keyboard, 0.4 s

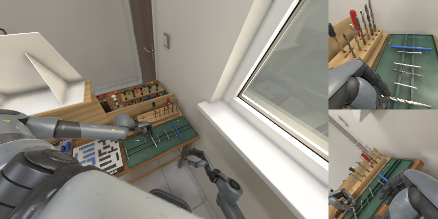R 126 608 209, -95 17 26, 29 16 94, 30, tips 17 23 123, 26 70 125, 6 70 124, -15 70 121. L -90 639 350, 31 89 -32, -48 -14 -86, 0, tips 16 -39 124, 24 -54 125, 6 -44 67, -13 -40 59. Base. Head 20 48. Camera 665, 0 74 67, 100 0 0

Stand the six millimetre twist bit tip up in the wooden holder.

L> d10 r48 w21 i18 e13 j1 middle 0 -1 -3 ring 0 -1 -2
